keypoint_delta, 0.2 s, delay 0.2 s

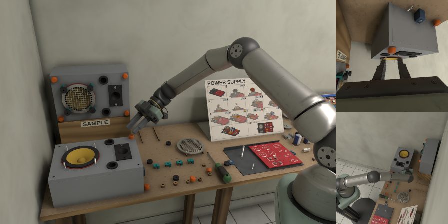R -121 507 852, -64 53 -56, 69 6 -72, 29. Base. Camera 670, 2 45 89, 100 -4 0

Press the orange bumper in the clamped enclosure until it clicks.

R482467483533554530537556534 B500500500
